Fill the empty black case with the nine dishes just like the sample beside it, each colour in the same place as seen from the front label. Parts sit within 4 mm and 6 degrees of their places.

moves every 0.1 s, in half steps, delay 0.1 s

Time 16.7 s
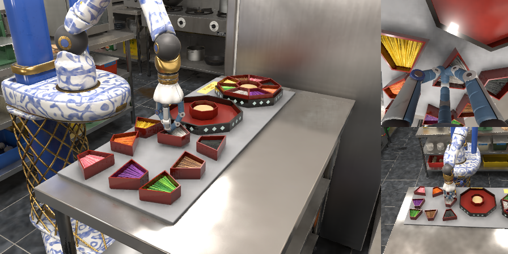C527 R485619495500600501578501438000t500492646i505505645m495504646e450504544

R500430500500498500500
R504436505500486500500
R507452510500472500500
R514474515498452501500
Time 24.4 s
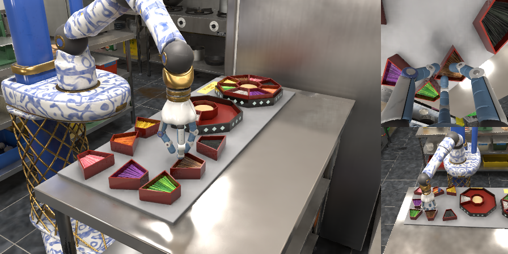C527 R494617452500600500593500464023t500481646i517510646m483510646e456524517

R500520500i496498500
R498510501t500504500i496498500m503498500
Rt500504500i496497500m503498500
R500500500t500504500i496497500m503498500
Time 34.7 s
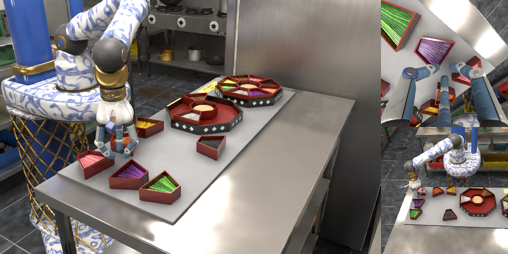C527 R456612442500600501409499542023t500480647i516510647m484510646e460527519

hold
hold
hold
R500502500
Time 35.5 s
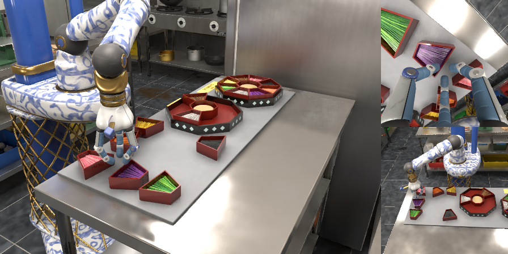C527 R457615441500600500410500543023t500480647i516510647m484510646e460529517

R499532498t500506500i496497500m504498500e509522496
R500520500t500506500e506516495
R501510502t500506500i496498500m504497500
Rt500506500i496498500m504497500
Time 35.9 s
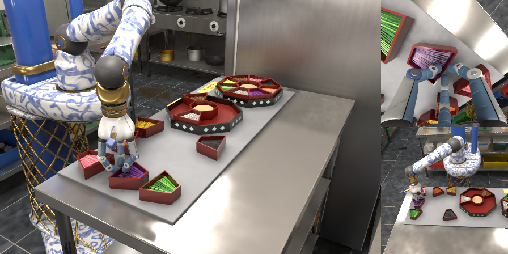C527 R457622441500600501410500543013t500486647i513507647m487508646e461532516

Rt500506500i496498500m504497500
Rt500502500i495497500m504498500
Rt500500499i495497500m500500499
Ri494496499m499500499
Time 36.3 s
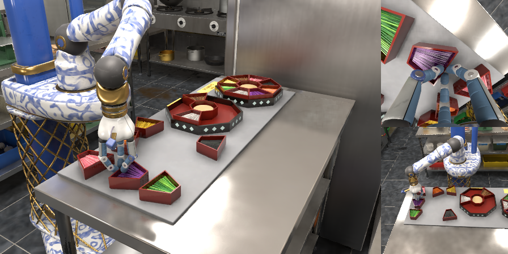C527 R457622441500600500410500543006t500490648i509506648m490506647e461532516

Rt500508496i493495495m507495496
Rt500521489i479487483m522487485
Rt500530480i469481469m533481472
Rt500532477i467479465m533480468
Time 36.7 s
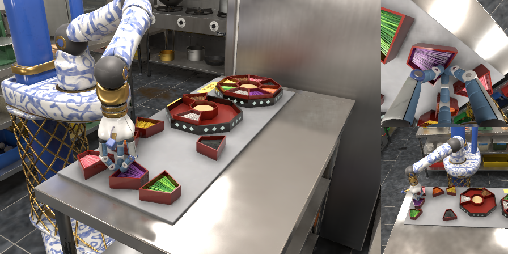C527 R457622441500600500410500543000t500492646i505505646m494505645e461532516

Rm533480468
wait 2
R500482500
R500462500
R500440500
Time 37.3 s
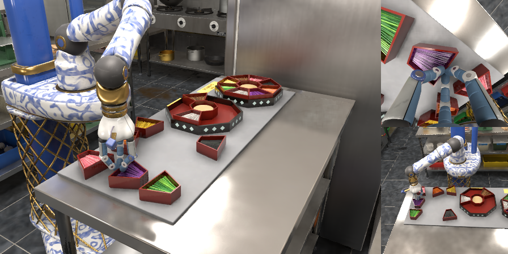C527 R457620441500600500410500543000t500493646i504505645m495505644e461532517

R504428502500498500500
R512436513500486500500
R525452526500474500500
R543474545502456499500
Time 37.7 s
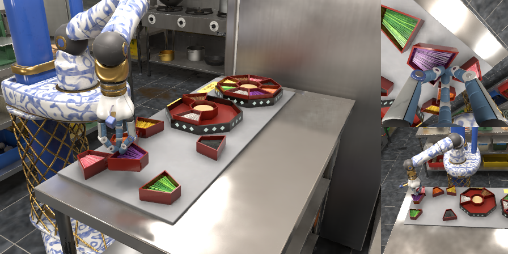C527 R458607442500600500408500539000t500493646i504505645m495505644e459525520

R560490560502440499500e509476553
R572500573500426500500e511478562
R581500582500418500500e505474564
R585500587502414499500e500472560
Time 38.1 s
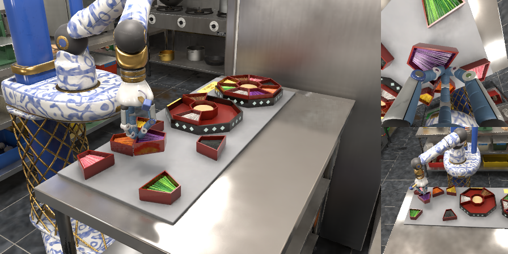C527 R470604454500600500400500498000t500493646i504505645m495505644e460519531

R585498587502412499500e498476554
R583500585502412499500
R583500585502414499500
R586500585502414499500
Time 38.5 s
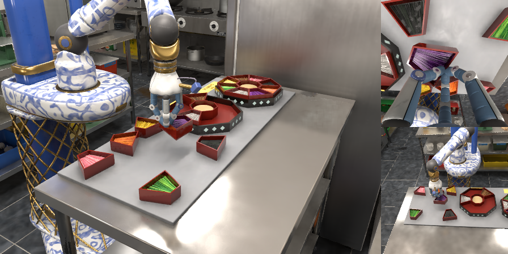C527 R487604473501600501422501438000t500493646i504505645m495505644e460514543

R586500585502414499500
R583506585503414498500
R581510582503418498500e511510524
R572514573502426499500
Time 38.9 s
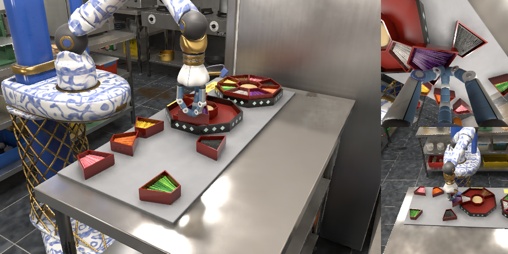C527 R505605492500600502475502403000t500493646i504505645m495505644e460512550

R560514560502440499500
R540510540502458499500
R524508525502474499500
R511504512
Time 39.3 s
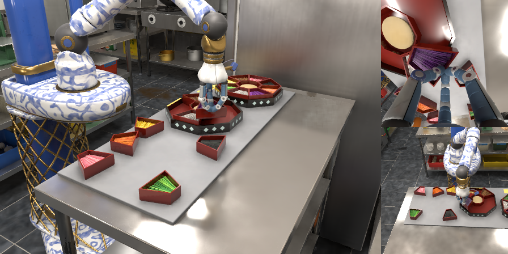C527 R518607505500600502520502402000t500493646i504505645m495505644e462515554

hold
R499500498
hold
hold
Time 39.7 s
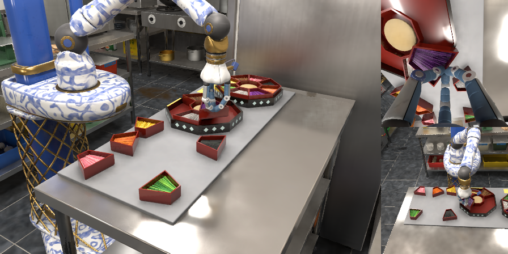C527 R520608506500600503525503403000t500493646i504505645m495505644e463516554

R500504500
R500508503
R500510503
R500510503
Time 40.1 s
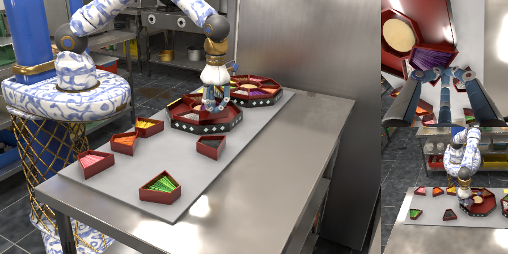C527 R520609507500600503525503403000t500493646i504505645m495505644e463516554

R498510501
R498510501
R500510503
R500510503
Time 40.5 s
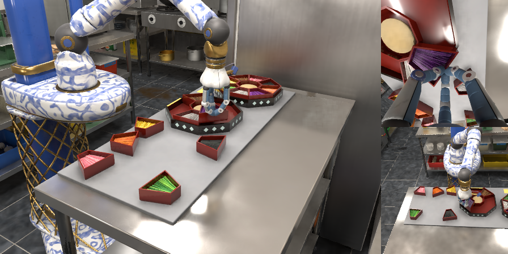C527 R519612507500600503525503403000t500493646i504505645m495505644e464517554

R500510500
R500510500
R500510500
R500510500
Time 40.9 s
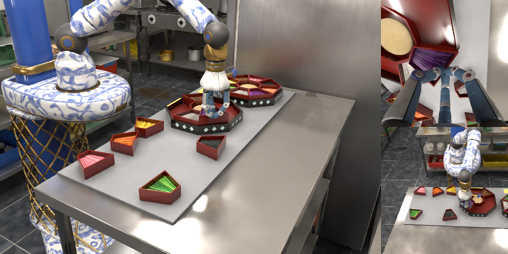C527 R520614507500600503525503403000t500493646i504505645m495505644e464518554

R499510498
R500510500
R500512500
R500512500
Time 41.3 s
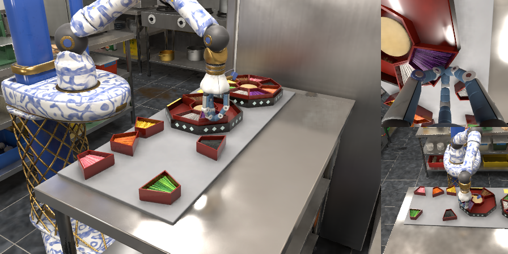C527 R520617507500600503525503403000t500493646i504505645m495505644e465519554

R500510500
R498508501
hold
R500502500
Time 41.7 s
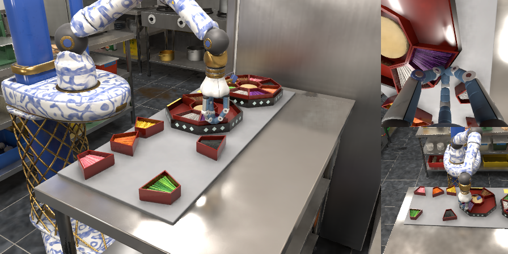C527 R519619507500600503525503403000t500493646i504505645m495505644e466520553

hold
hold
R500500500t500524484i474483476m526483478
Rt500508496i490493494m510494494
Rt500499500i501500500m499500500
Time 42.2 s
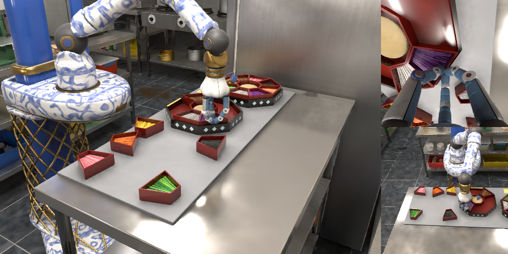C527 R520619507500600503525503403000t500492646i505505646m494505645e466520553

Rt500499500i501500500m499501500
Rt500499499i501501499m499501499
Rt500499499i501501499m499501499
Rt500494500i505502500m495502500
Rt500490500i509503500m492503501
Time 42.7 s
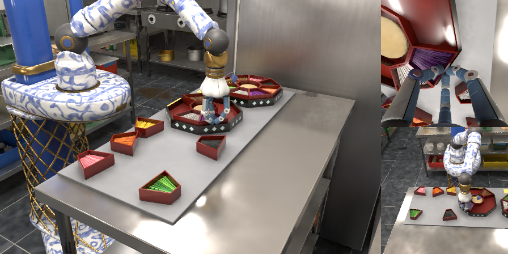C527 R520619507500600503525503403005t500489646i507507646m492507645e466520553

Ri508502501m493502502
R499490498t500496500i506502501m495501502
R499476498i503501501
R498462497500498500500
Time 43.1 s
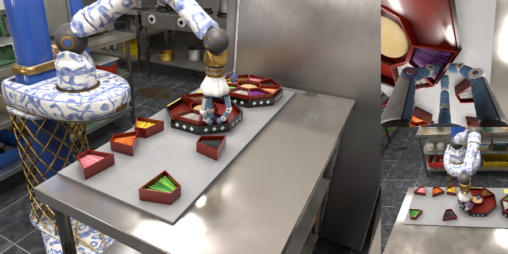C527 R519618507500600503525503403021t500480646i515510646m485509646e465519553

R497452492i501500500m499500500
R488456477500494500500
R477470455500488500500
R466488431498482501500e495498466
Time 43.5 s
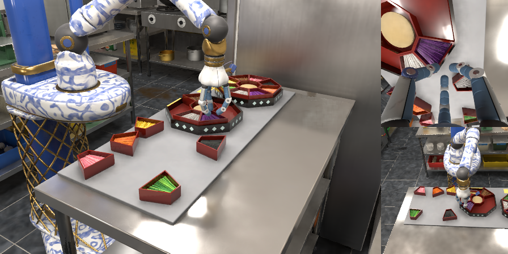C527 R518609504500600503528502404023t500480646i516510647m484509647e462515553

R455496409498476501500e495502454
R445498396500472500500e492504439
R442498389500472500500
R442500389498472501500
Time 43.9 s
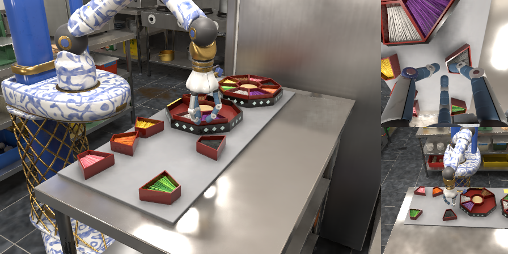C527 R508608484500600503545502411023t500480646i517510647m484510647e461515542

R442500389497470500500
R441500387497470500500
R441500387497470500500
R442504386499472498500
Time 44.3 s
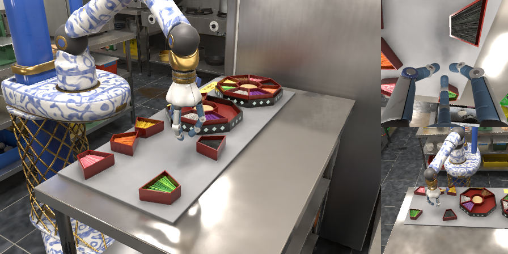C527 R495608459499600501564501423023t500480646i517510647m484510647e457518526

R444510387499472498500
R446514398497474500500
R454516412497476500500e479546436
R467516435499482498500
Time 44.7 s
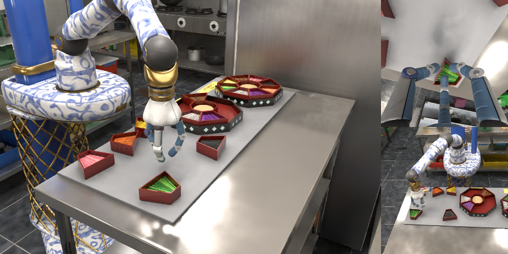C527 R484610436500600501578501437023t500480646i517510647m484510647e451526508

R478512457500488500500
R488506477
R496502491497498500500
hold
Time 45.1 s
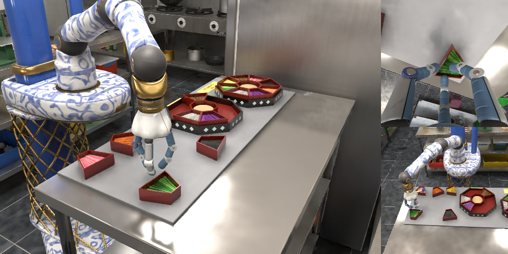C527 R480612428500600501583501444023t500480646i517510647m484510647e448533500

hold
hold
R498510501
R497522502501502502500
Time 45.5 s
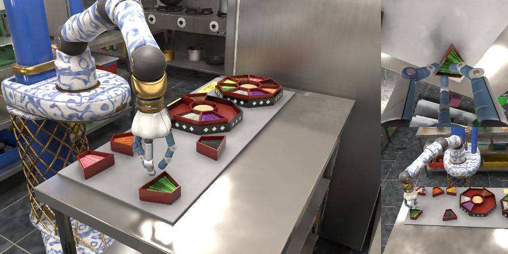C527 R480612428500600500583500444023t500480646i517510647m484510647e448533500

R500532503
R500538500t500502500i498498500m503499500
R500532500t500505500i496497500m504497500
R498522501m504497500
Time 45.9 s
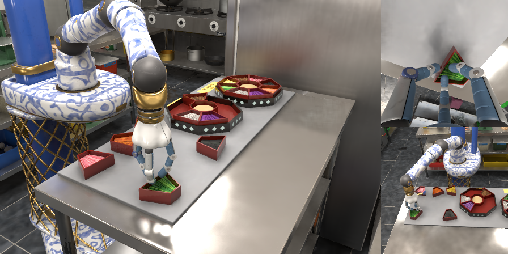C527 R479620428499600501582501443020t500481646i516509647m485509647e449535500

R500510500t500505500i496498500m505497500
Rt500505500i496498500m505498500
Rt500505500i496498500m505498500
Rt500505500i495497500m505497500
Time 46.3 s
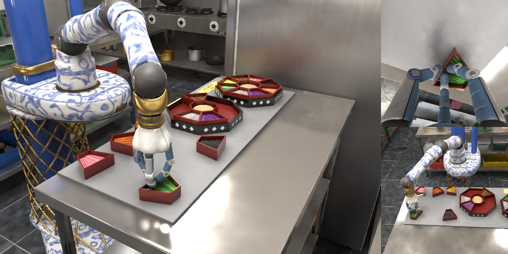C527 R479622428499600500582501443009t500488647i511506647m490506647e449536499

Rt500500499i495497500m505497500
Rt500499499i495497499m500499499
Rt500503499i498498498m503498498
Rt500516493i485491490m516490489
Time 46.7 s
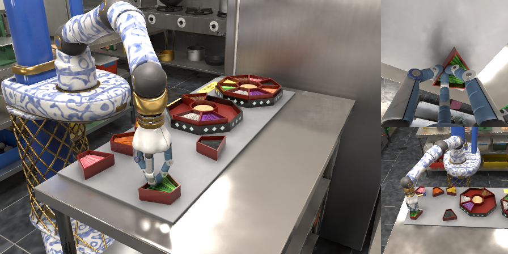C527 R479622428499600500582501443004t500487647i507505647m492505647e449536499

Rt500526485i472484476m530482475
Rt500531477i465479464m536478463
hold
hold
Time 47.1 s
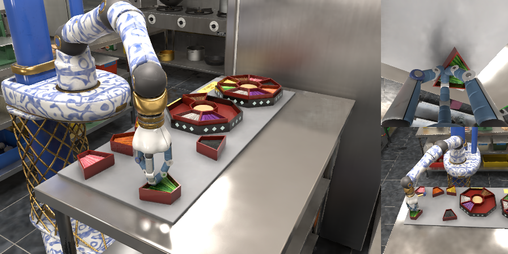C527 R479622428499600501582501443000t500492646i505504646m495504646e449536499

R500480500m534479464
R500460500
R498440501
R499430506
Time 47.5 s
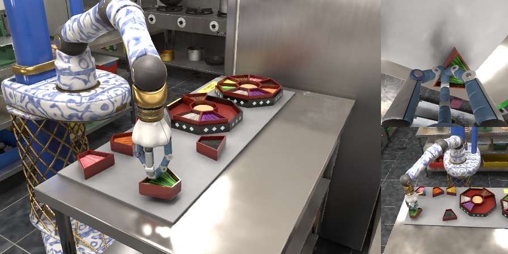C527 R479616428499600500582501443000t500492645i505504646m495504646e449535500

R503434520500494497500
R503452540502490499500
R503474570500484500500e508438561
R503490595498476501500e509428578
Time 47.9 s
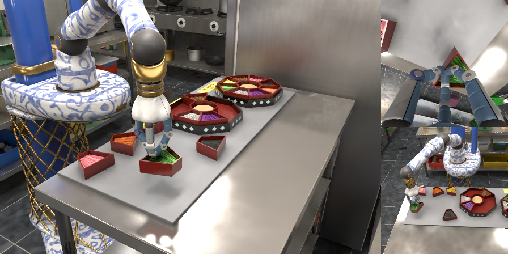C527 R480604434500600501585500447000t500492645i505504646m495504646e447525505

R506498618500472500500e500424587
R507498630500468500500
R508498634501466502500
R507498637501466502500
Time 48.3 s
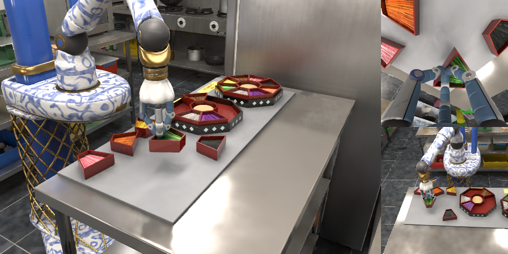C527 R481604459501600499594499467000t500492645i505504646m495504646e447509523

R506500635501468502500
R506500635500468500500
R508500634502468499500
R508500634503466500500
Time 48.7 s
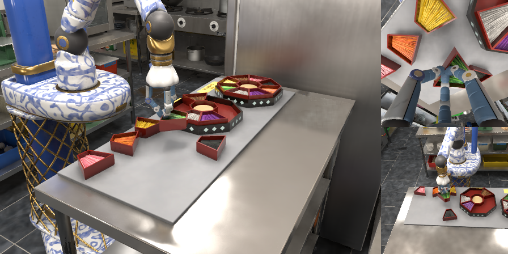C527 R482604489501600499600499491000t500492645i505504646m495504646e439497540

R506504632501466502500
R507510630501468502500
R506514615503472500500
R505514594502478499500e488492531
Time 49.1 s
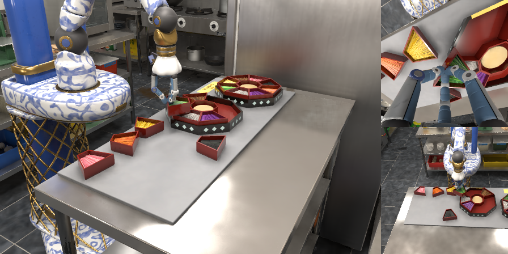C527 R483606517501600499599499515000t500492645i505504646m495504646e431491551

R502510563502484499500e495496524
R501506539502492499500e498500511
R502504516503496500500
R501502504
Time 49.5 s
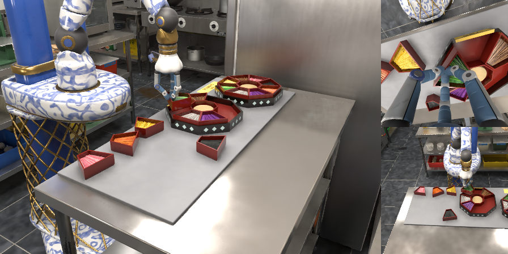C527 R483608529502600500597498525000t500492645i505504646m495504646e429489556

hold
hold
hold
R498502497500502497500
R496506495
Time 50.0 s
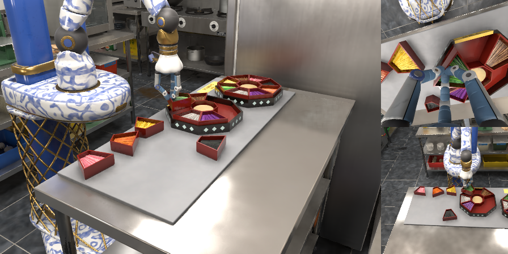C527 R483608529502600501597498525000t500492645i505504646m495504646e430490556

R499508496500502497500
R502510499
R501512502
R501510502
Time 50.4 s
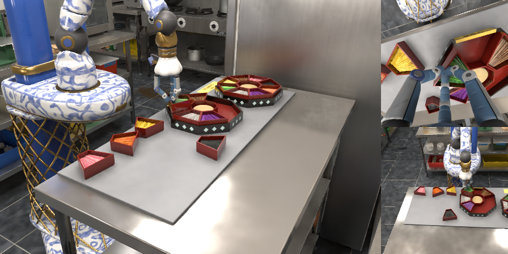C527 R483610529503600501597497524000t500492645i505504646m495504646e430490555

R502510499
R502510499
R500510500
R500510500
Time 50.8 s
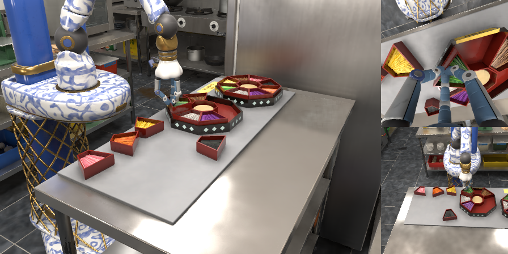C527 R483613529503600501597497524000t500492645i505504646m495504646e432491555

R500512500
R500512500
R498510501
R498510501
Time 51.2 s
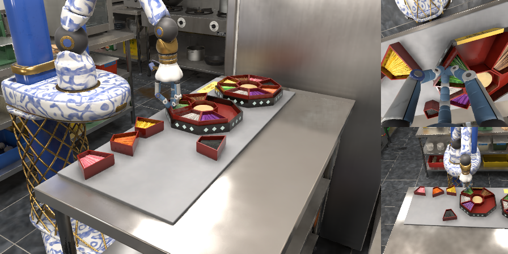C527 R484616529503600501597497524000t500492645i505504646m495504646e434492554

R499510498
R499510498
R500510500
R500510500
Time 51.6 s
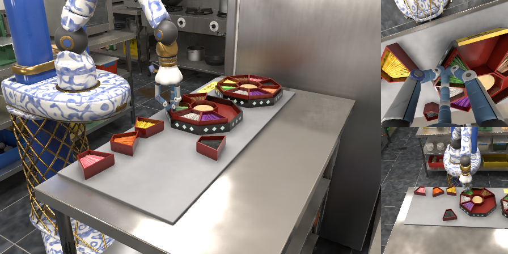C527 R483618529503600501597497524000t500492645i505504646m495504646e436493554

R500506500
hold
hold
Rt500524484i472482474m529482473
Rt500510495i488492492m513492492
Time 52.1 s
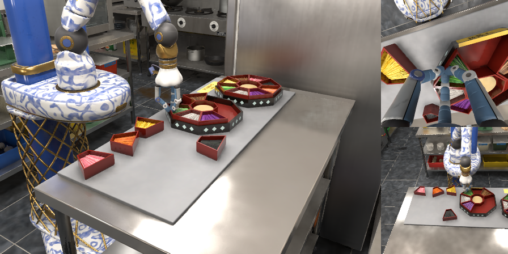C527 R483619529503600501597497524000t500492646i505504646m495504646e437493554

R500498500t500499500i500500501m500500501
Ri501500500m499500500
Rt500499499i501500499m499500499
Rt500499499i501500499m499500499
Rt500496499i504502499m495502499
Rt500490500i509504500m489505499
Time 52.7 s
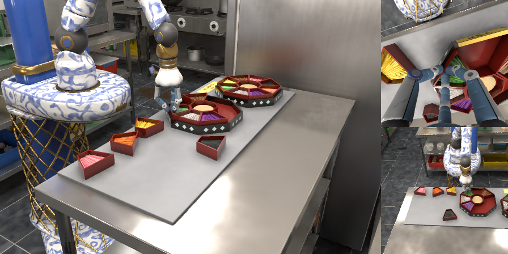C527 R484619529503600501597497524005t500488646i508506646m493506646e437493554

Rt500492501i510504501m488505500
Rt500496501i506502501m493503501
R500496500m498500501
R500484500
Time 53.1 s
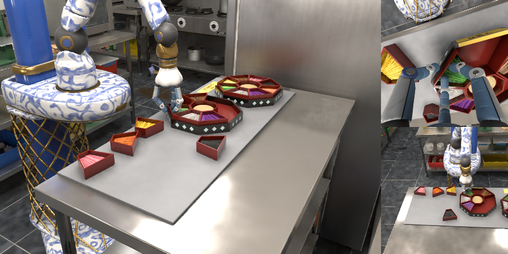C527 R483619529503600501597497524024t500480646i517510647m482511646e437493554

R499468498
R495456494
R492452486500502500500
R484466469500506500500
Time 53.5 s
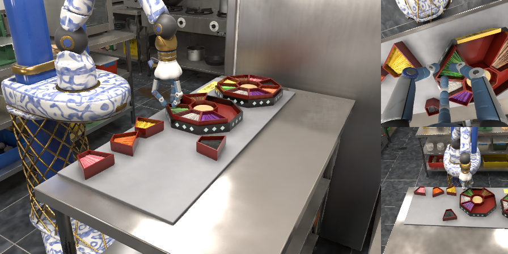C527 R483612528503600501597496524023t500480647i517510647m483510647e432491554

R477482450500508503500
R466494428500512503500
R457500412500514503500
R451502404500516503500
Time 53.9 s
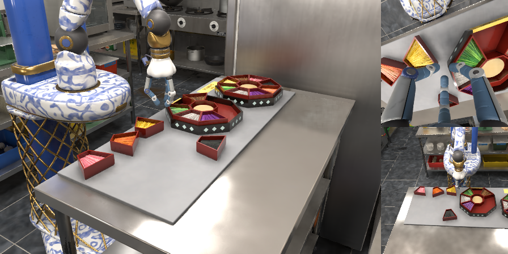C527 R477608515503600501599497516023t500481647i517510647m483510647e428489551

R451504401500518503500
R453508403500516503500e518514464
R454512405498516501500e523518463
R459514418498514501500
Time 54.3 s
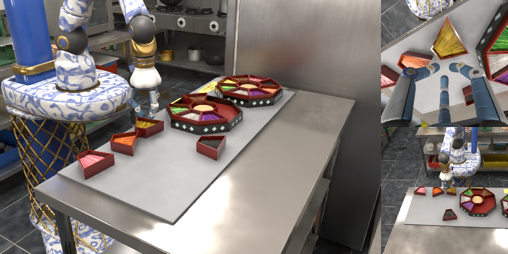C527 R467609494501600501600499504023t500481647i517510647m483510647e430491543

R465514434498512501500
R478512454498508501500
R487510472498504501500
hold
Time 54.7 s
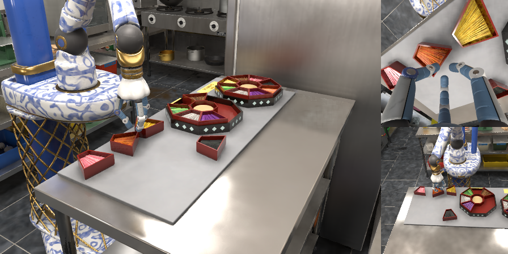C527 R461612481500600501600500497023t500481647i517510647m483510647e434495536

hold
R500500500
R500500500
R500502500
R500510500
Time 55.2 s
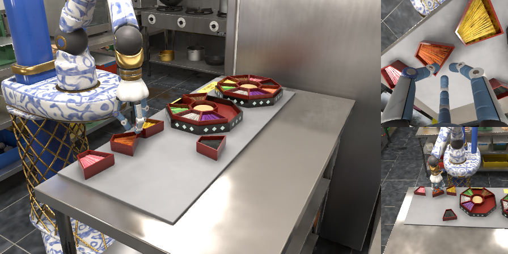C527 R460613480500600500600500497023t500481647i517510647m483510647e434495535

R502522499
R502532499
R500536500500502500500t500503500i497498500m503498500
R500530500t500505500i496497500m504498500
